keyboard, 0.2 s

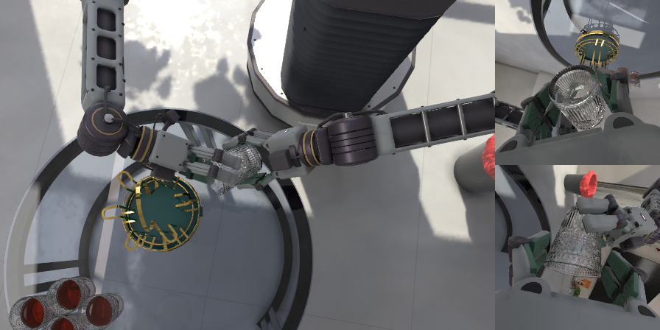R -48 718 137, 85 48 -22, 46 -88 -14, 96. L -12 739 162, -81 59 -2, 33 41 -85, 73. Camera 1450, 0 98 21, 100 0 0

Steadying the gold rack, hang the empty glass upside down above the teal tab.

R> a13 r7 w4 L> x10
